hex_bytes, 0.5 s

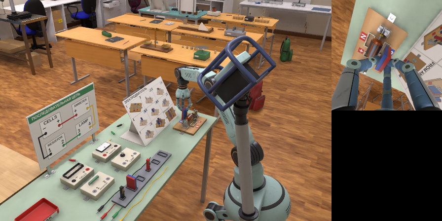R 121 936 1619, 6 100 -4, -86 8 50, 9, tips 0 -24 146, 6 4 146, -4 4 146. Base. Camera 1054, 0 51 86, 100 -1 0

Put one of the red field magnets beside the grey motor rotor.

7FC7DC8337F57DD81FE13800800800800800800800800800800800800
